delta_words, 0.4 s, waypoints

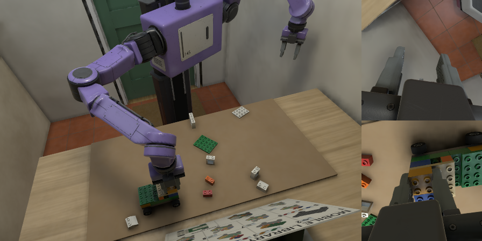R -96 650 347, 0 100 0, -97 0 -24, 30. L 449 579 946, 0 100 0, -85 0 53, 48. Base. Camera 754, -7 71 70, 100 10 0

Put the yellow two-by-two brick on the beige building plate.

R down 1 open 14 L near 2 tipaway 0 B500500500
